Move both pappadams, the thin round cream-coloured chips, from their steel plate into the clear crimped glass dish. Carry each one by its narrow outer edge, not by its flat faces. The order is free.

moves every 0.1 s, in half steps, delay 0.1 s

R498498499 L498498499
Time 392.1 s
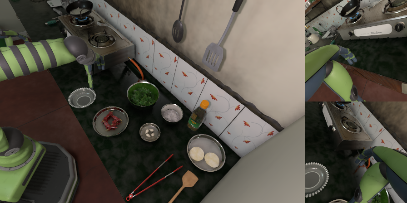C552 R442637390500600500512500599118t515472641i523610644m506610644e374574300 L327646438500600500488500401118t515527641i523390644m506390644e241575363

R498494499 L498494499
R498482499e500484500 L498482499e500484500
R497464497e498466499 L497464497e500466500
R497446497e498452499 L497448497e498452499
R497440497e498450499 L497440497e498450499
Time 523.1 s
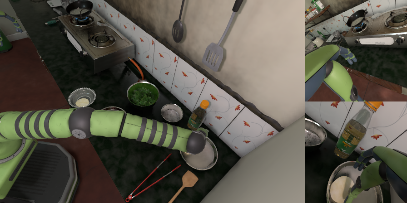C552 R563684330503600502569496572082t515493644i523589644m506589644e452619317 L327621438500600500488500401118t515527641i523390644m506390644e241550363

R486500504
hold
hold
R498496499500500500500
hold
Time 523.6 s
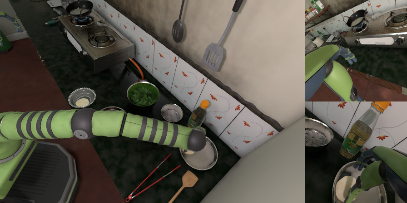C552 R561684331500600500566500575082t515493644i523589644m506589644e453621317 L327621438500600500488500401118t515527641i523390644m506390644e241550363

hold
R494506492500494500500t500501500i500497500m500497500
R490514484500490500500i500498500m500499500
R492522485500490500500t500510503i499492500m500496500
R494522494t500502500i500499500m500499500
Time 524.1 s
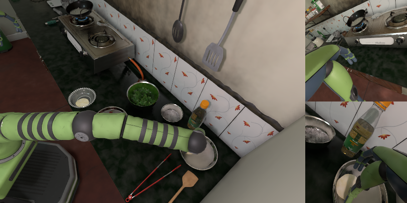C552 R560687329499600499563501578076t515495644i523586644m506587644e453624316 L327621438500600500488500401118t515527641i523390644m506390644e241550363

R496518499t500510502i500493499m500495499
R496514499t500497499i500503500m500501500
R498510499t500497499i500503500m500501500
hold
R498502499
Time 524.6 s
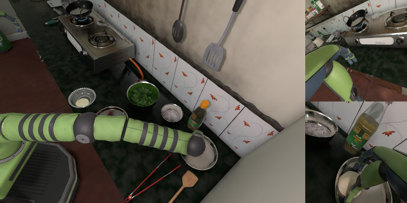C552 R560690329499600499562501578074t515497644i523586644m506586643e454625315 L327621438500600500488500401118t515527641i523390644m506390644e241550363

hold
hold
Rt500503500i500497500m500497500
R496500499t500508501i500492500m500492500
Rt500511502i500488500m500488500
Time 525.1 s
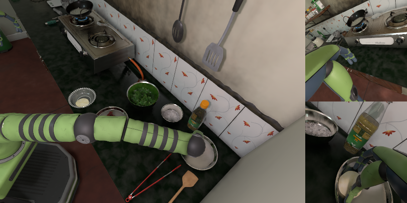C552 R560691329500600500562501578068t515500645i523583644m506583643e454626315 L327621438500600500488500401118t515527641i523390644m506390644e241550363

Rt500502501i500498500m500499500
Rt500503501i500499500m500499500
Rt500505501m500499500
Ri500498500m500498500
hold
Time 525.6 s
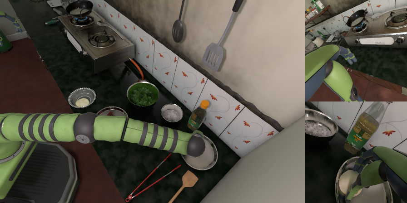C552 R560691329500600499562501578061t515503646i523578644m506581644e454625315 L327621438500600500488500401118t515527641i523390644m506390644e241550363

hold
hold
hold
hold
hold
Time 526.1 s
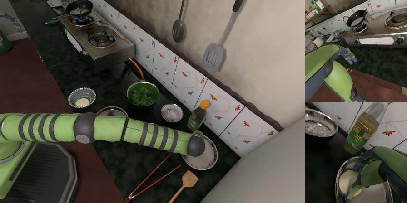C552 R560691329500600499562501578061t515504646i523578644m506581644e454625315 L327621438500600500488500401118t515527641i523390644m506390644e241550363

R497498497506500496500
R495494496511500491500
R494492494517500487500t500503501
R492490493520500483500
R492488491523500482500
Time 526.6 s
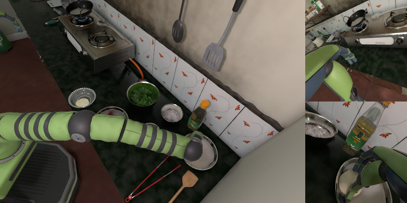C552 R560690329507599508562489578060t515504646i523577644m506580644e451617313 L327621438500600500488500401118t515527641i523390644m506390644e241550363

R493488489523502480500
R496490488526502479500
R496490488523504480500
R497492491517502487500
hold
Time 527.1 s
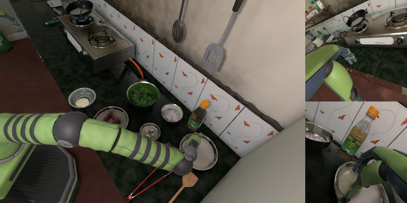C552 R560687328521594525560467573057t515506646i523577644m506579644e448610305 L327621438500600500489500401118t515527641i523390644m506390644e241550363

R498498499503500499500t500502500m500499500
hold
Rm500499500
Rt500502500i500499500m500498500
Ri500498500
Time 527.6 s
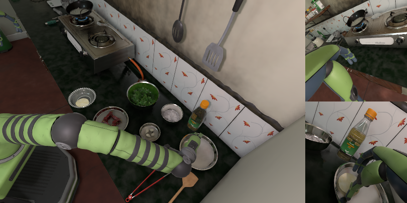C552 R560687328522594526560466572054t515508646i523577644m506578644e448610304 L327621438500600500488500401118t515527641i523390644m506390644e241550363

hold
Rt500502500i500498500m500499500
R498496499497500503500t500499500i500500499
R500494500492500506500t500494499i500504500m500503500
R505498510486500512500t500490498i500508500m500507500
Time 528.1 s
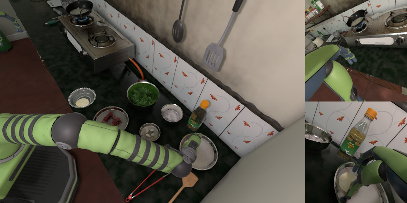C552 R560687328520595524561469573054t515508646i523576643m506576644e448610305 L327621438500600500488500401118t515527641i523390644m506390644e241550363

R511504518479500518500t500490498i500508500m500507500
R514508521474500523500t500494499i500505500
R511508516471500524500
R507506511472500520500
R502506507478500516500
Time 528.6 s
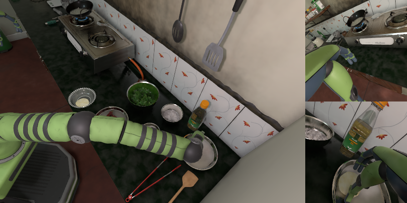C552 R562689330505600507564491577070t515499645i523584643m506583644e452619313 L327621438500600500488500401118t515527641i523390644m506390644e241550363

R499504504486500512500
R497504501492500506500
R496502499
hold
hold
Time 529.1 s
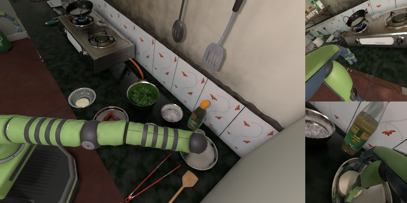C552 R562690331498600498564503577070t515498645i523584643m506583644e455636315 L327621438500600500489500401118t515527641i523390644m506390644e241550363

hold
hold
Ri500500501
hold
R495498496
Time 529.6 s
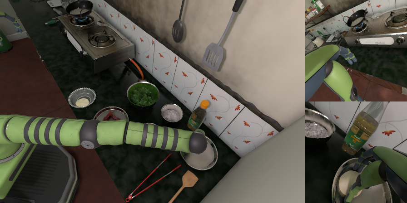C552 R562690331499600498564502577070t515498645i523583644m506583644e455635315 L327621438500600500489500401118t515527641i523390644m506390644e241550363

hold
hold
hold
R496500499502500501500t500503500i500497499m500497500e505534491
Rt500505501i500491500m500495500e504550487
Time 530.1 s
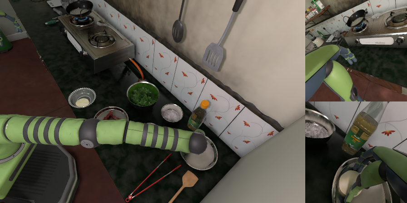C552 R562690331499600498564502577069t515499645i523583644m506583644e455635315 L327621438500600500488500401118t515527641i523390644m506390644e241550363

R494500498502500501500t500505501i500495500m500495500
R492498499502500501500t500505501i500495500m500495500e503504497
Rt500501500i500499500m500499500e500490500 Le502502501
R492500499502500501500t500505501i500497499m500498499 Le502498501
Rt500506501i500497499e501488498
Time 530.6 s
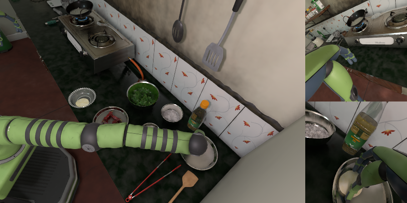C552 R562691330498600500564501577061t515503645i523577644m506580644e455639313 L327621438500600500489500401118t515527641i523390644m506390644e241551363

Ri500496499e500496500 Le503492503
Rt500506501m500498500e503514499 Le504496501
Re501502503 Le503484503
R497500497502500501500t500505501e502510501 Le503482505
Re504518495
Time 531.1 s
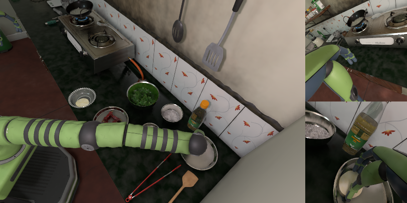C552 R561690331498600500564501577058t515505646i523576643m506579643e455636314 L327621438500600500489500401118t515527641i523390644m506390644e241552363

hold
hold
hold
hold
R496496499e496476505
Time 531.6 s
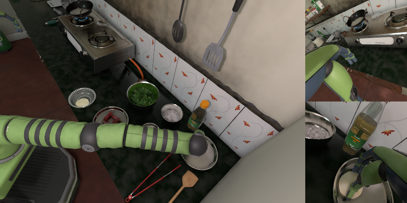C552 R561690330497600501564501577054t515507646i523574643m506578643e455638313 L327621438500600500488500401118t515527641i523390644m506390644e241550363

R492492498t501500500i500501500m500501500
R492490498496502492500t501494499i500506500m500504500
R492492498492506487500t500491499i500510501m500506501
R492492499487508483500t500491498m500505500
R492494498485508480500t500495499
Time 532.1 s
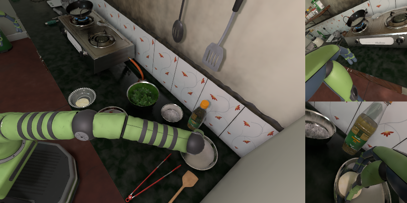C552 R561689330502600498565501576067t515500645i523582644m506582644e453622317 L327621438500600500488500401118t515527641i523390644m506390644e241550363

R493496496483510475500
R492498498482510473500
R492502498483508480500
R494504498489504488500
R497504497494500494500
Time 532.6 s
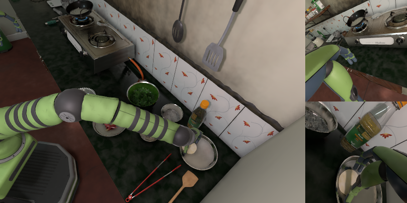C552 R560690329518597484570498571072t515497644i523584644m506584643e446603322 L327621438500600500488500401118t515527641i523390644m506390644e241550363

hold
hold
hold
hold
hold
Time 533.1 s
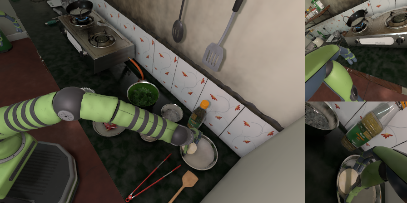C552 R561690329520596483570498571072t515497644i523584644m506584643e446601322 L327621438500600500488500401118t515527641i523390644m506390644e241550363

R497500501
hold
hold
R498498499
Ri501501499
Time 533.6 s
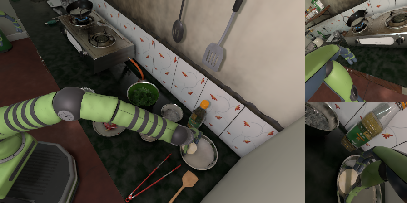C552 R561690329520596483570498571072t515497644i523584644m506584643e446601323 L327621438500600500488500401118t515527641i523390644m506390644e241550363

hold
Rt500503501i500497500m500497500
R496498499t500505501i500495501m500495500
R494498498
Rt500504500i500495500m500495500
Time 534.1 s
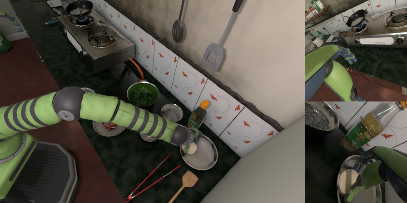C552 R560690329520596483570498571064t515501645i523581644m506580643e445601323 L327621438500600500488500401118t515527641i523390644m506390644e241550363

Rt500504500i500495500m500495500
Rt499500500i500499500m501500500
Rt500502501i500498500m501500500
Rm500501500
Ri500497500m500499500
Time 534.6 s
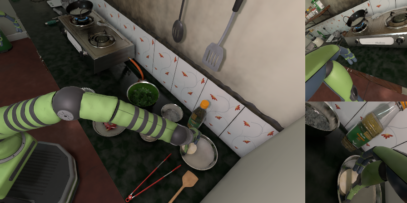C552 R560690329520596483570498571059t515504646i523579644m507577643e445601322 L327621438500600500488500401118t515527641i523390644m506390644e241550363

Rt500502500
Rm500499500
hold
hold
hold
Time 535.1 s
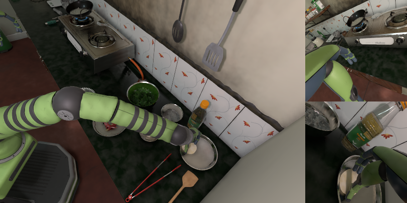C552 R560690329520596483570498571058t515505646i523578644m506576643e445601323 L327621438500600500488500401118t515527641i523390644m506390644e241550363

R496498499503500497500
R495498496506500496500
R493496496509500492500
R496494494509500492500
R496494494509500490500
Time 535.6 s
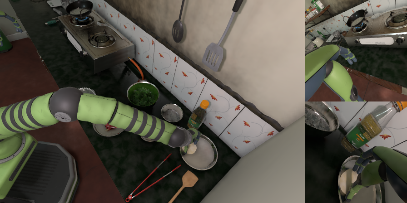C552 R560690329523596486570493571057t514505646i523578644m506576643e445599320 L327621438500600500488500401118t515527641i523390644m506390644e241550363

R496494494510500489500
hold
hold
hold
hold
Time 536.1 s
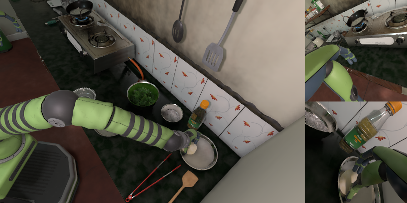C552 R560689329529595491569486571057t514505646i523577644m506576643e443597315 L327621438500600500488500401118t515527641i523390644m506390644e241550363

hold
Re502504488
Re501504477
Re500506466
Re499506464
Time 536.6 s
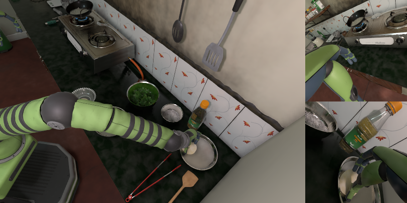C552 R560689329529595491569486571057t514505646i523577644m506576643e443597313 L327621438500600500488500401118t515527641i523390644m506390644e241550363

Re499508464
Re501510465
Re500510466
R498496499e500510468
Re500512468
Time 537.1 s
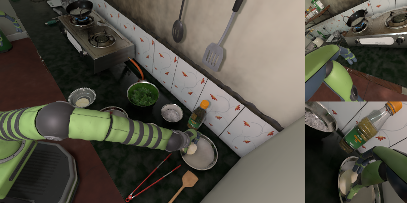C552 R560689329529595491569486571057t514505646i523577644m506576643e443598305 L327621438500600500488500401118t515527641i523390644m506390644e241550363

Re500512468
Re501514471
Re500514473
Re500516473
Re500514473
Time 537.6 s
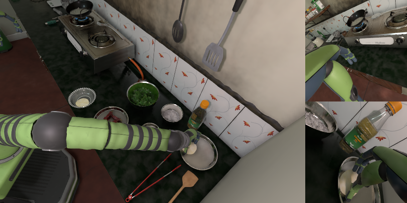C552 R560689329529595491569486571056t514505646i523577644m506576643e442600299 L327621438500600500488500401118t515527641i523390644m506390644e241550363

Re502516473
Re502516475
Re502518475
R499498497503502499500
R497496497508502494500
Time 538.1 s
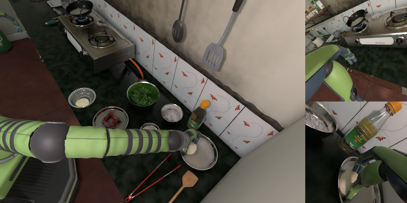C552 R560689329529595491569486570056t514505646i523576644m506576643e442604292 L327621438500600500488500401118t515527641i523390644m506390644e241550363

R496494494512506489500
R494492492516512484500m500499500
R496492492517520480500
R497492491515528480500
R499494491514534482500
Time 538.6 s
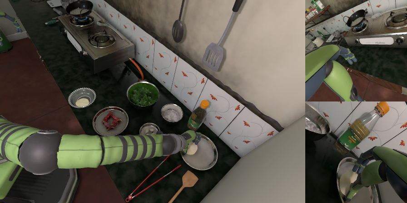C552 R560688328538592498573471562055t515506646i523576644m506575643e440603286 L327621438500600500488500401118t515527641i523390644m506390644e241550363

R499494491512538483500t500502500i500499500e495462542
R498496493509538486500e500460563
R500496494506538487500m500499500
R501496492504540489500t501501500i500498499
R500496494501534492500t501501500m500498500
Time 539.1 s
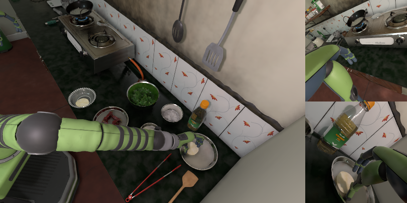C552 R561687326547588492584458535052t514508646i523575644m506575643e438595294 L327621438500600500488500401118t515527641i523390644m506390644e241550363

R499496496t501500500i500499500m500499500
hold
hold
hold
R500498500508498509500
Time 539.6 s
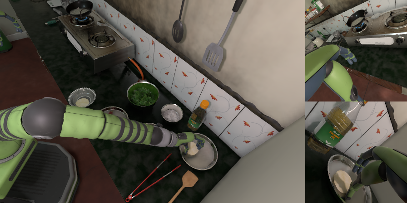C552 R561687325548586487586456525050t515508646i523574644m506574643e439592303 L327621438500600500488500401118t515527641i523390644m506390644e241550363

R504498501515496518500
R510500501520496523500
R516500503520498521500
R520498504520500515500
R520496502520502509500
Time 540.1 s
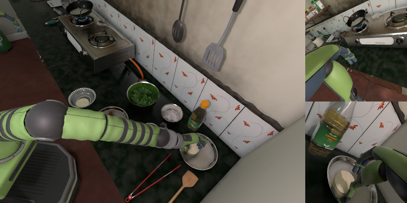C552 R562688326536593498591465522051t515508646i523574644m506574643e440594303 L327621438500600500488500401118t515527641i523390644m506390644e241550363

R517496499518504504500
R511498497515506501500
R501492496515514499500
R491490495518520497500
R485488499518526495500
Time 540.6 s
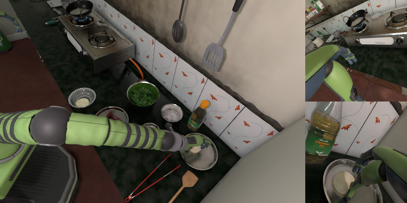C552 R565687327534593510593465509051t515508646i523574644m506574643e441597301 L327621438500600500488500401118t515527641i523390644m506390644e241550363

R485490508519528494500
R488492517519530494500
R490496518519530494500
R494498519517530493500
R498498520516530490500
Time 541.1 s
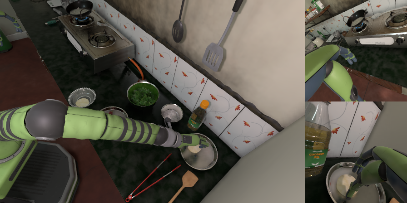C552 R563686330541590515591461484051t515508646i523574644m506574643e440594303 L327621438500600500488500401118t515527641i523390644m506390644e241550363

R501498517512530489500
R501498515511532491500
R503498511509530492500
R501498509508528494500e510512520
R501498503506526496500
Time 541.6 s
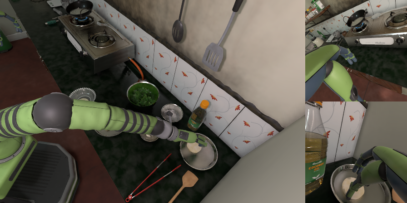C552 R564686334550585512581458459051t515508646i523574644m506574643e441594309 L327621438500600500488500401118t515527641i523390644m506390644e241550363

R499498502505522497500
hold
R497498497501506498500
hold
hold
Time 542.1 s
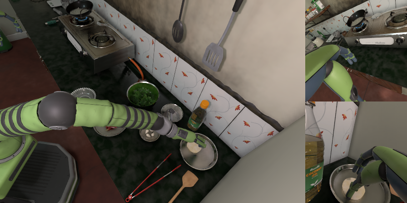C552 R565686334553584508575458448051t515508646i523574644m506574643e442596312 L327621438500600500488500401118t515527641i523390644m506390644e241550363

hold
hold
hold
R498496499
hold
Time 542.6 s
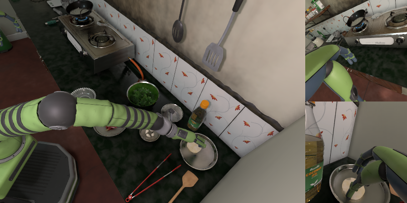C552 R565686334554584508574458448051t515508646i523574644m506574643e442596312 L327621438500600500488500401118t515527641i523390644m506390644e241550363

hold
R499500502504502506500
R500504506507504511500
R501506504508506513500
R502508501509508511500
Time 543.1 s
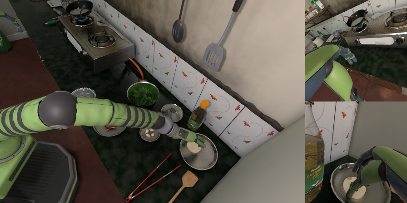C552 R565686335550586510575462446051t515508646i523574644m506574643e443596313 L327621438500600500488500401118t515527641i523390644m506390644e241550363

R502504494508508509500
R502502492506506506500
R506498489504506506500
R509498486503506503500
R513498481503504503500
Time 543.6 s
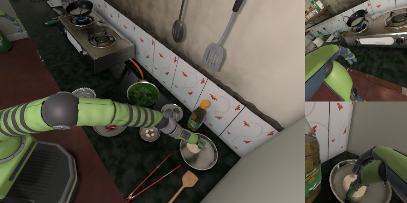C552 R566688333545589512574470440051t515508646i523574644m506574643e444598313 L327621438500600500488500401118t515527641i523390644m506390644e241550363

R513498479503502503500
R516496476503500503500
R518498476503500503500
R519498475503500503500
R518498476505500504500
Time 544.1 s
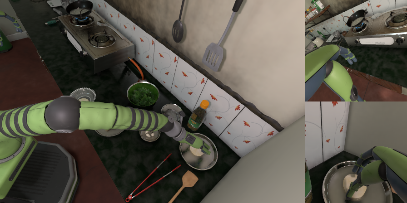C552 R570688328542590513574474438051t515508646i523574644m506574643e445601311 L327621438500600500488500401118t515527641i523390644m506390644e241550363

R516498478505500504500
R514498482503500503500
R511498485503500503500
R508498488503500503500
R503498490
